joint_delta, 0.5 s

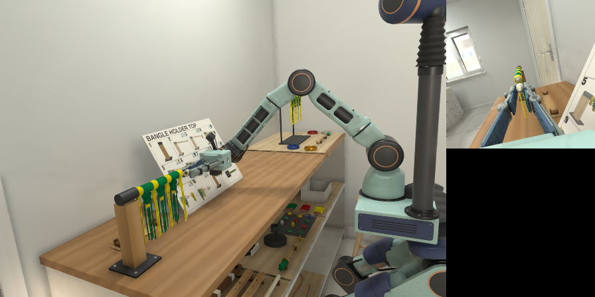R joints -9 41 7 97 98 78 41, 538 404 157, 0 100 0, 100 0 0, 19. Torso joints 170. Base. Camera -22 1160 423, 49 -85 -21, -87 -49 -8

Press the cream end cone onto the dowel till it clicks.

R489492506498507486507481 B500500500
